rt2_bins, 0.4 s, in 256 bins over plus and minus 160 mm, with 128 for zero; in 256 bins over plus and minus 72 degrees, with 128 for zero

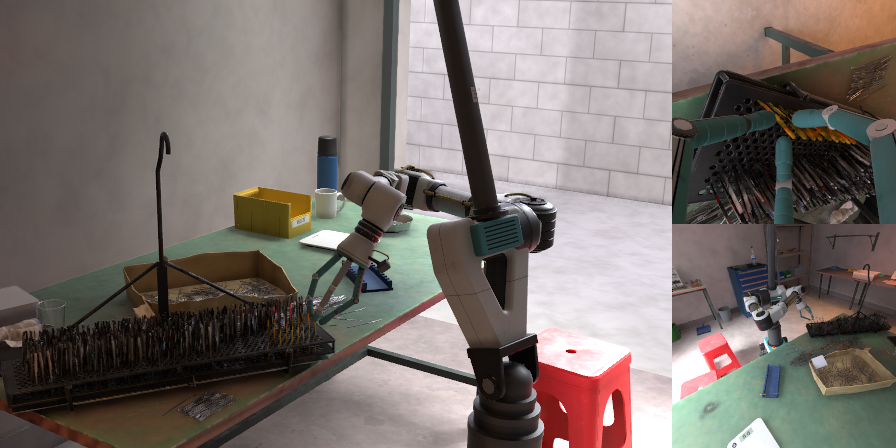R 339 252 119, 15 55 -82, 32 76 56, 18, tips 0 -15 200, 13 8 199, -14 8 199. Base. Camera -1056 1460 843, 71 -65 -27, -67 -74 1

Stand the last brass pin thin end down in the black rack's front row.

0 127 116 139 127 129 124 234 128 130 127 127 127 128 129 127 128 128 128 128
